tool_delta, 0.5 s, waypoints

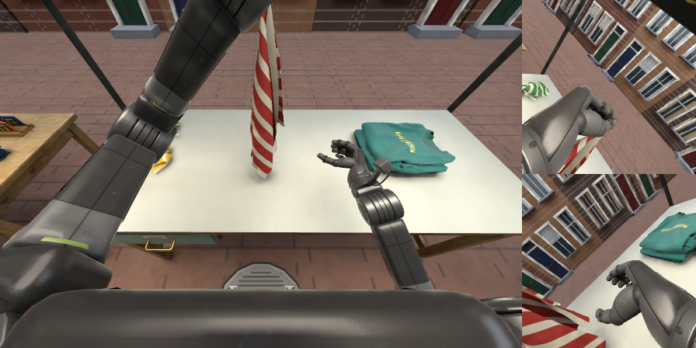R 214 401 382, -66 25 71, 73 0 68, 60, tips 15 9 124, 21 85 126, 4 84 125, -13 85 122, -27 87 109. L 3 46 497, 56 17 81, 82 0 -57, 0, tips 12 -40 125, 21 -49 125, 5 -51 127, -13 -48 122, -27 -49 110. Base. Head 0 54. Camera 1446, 0 81 58, 100 0 0

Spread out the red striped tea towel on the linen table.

R564480565504509499481t500509500i500490500m500490500r500490500l500490500 L500499500500500500500t506467483i498518491m500512493r500500500l500500500 B500500500 E499500
